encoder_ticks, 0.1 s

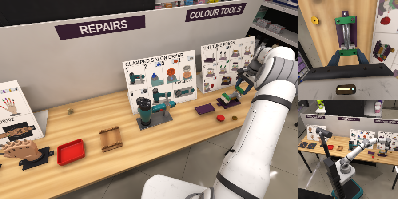R joints 17 52 60 0 68 38, 725 -205 97, 0 0 -100, 82 57 0, 53. Torso joints 479. Base. Camera 1 170 669, 65 17 -74, 25 -97 0
2244,2641,2731,2051,2819,2478,53,479,0,0,2048

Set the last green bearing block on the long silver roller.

2243,2649,2723,2051,2819,2478,42,479,0,0,2048
